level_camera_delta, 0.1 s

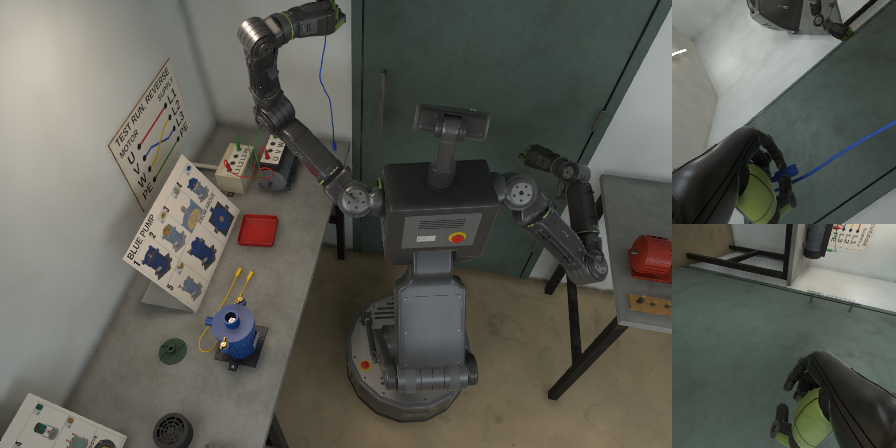R 650 1255 1236, 27 48 84, -95 0 31, 8, tips 17 31 106, 18 64 108, 7 43 74, -10 41 66, -22 39 59. L -37 622 1112, 24 2 97, -97 -6 24, 1, tips 18 -35 106, 19 -58 107, 7 -45 62, -10 -43 55, -22 -42 50. Base. Camera 2220, -2 80 61, 100 3 0

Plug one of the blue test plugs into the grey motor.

R500500500500500500501t500500500i500500500m500500500r500500499l500500500 L500500500500500500499t500492496i501509494m500500501r500500500l500500500 B500500500
